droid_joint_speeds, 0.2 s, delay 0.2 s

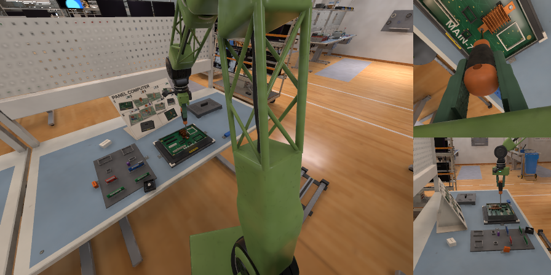R joints -18 18 112 0 50 100, 671 196 211, 0 0 -100, 99 14 0, 31. Torso joints 550. Base. Camera 23 181 618, 74 -12 -66, -16 -99 0

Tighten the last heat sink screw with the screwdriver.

[0.00, 0.00, 0.00, 0.00, -0.01, 1.54, 0.79, 0.000, 0.000, 0.000, 0.00]
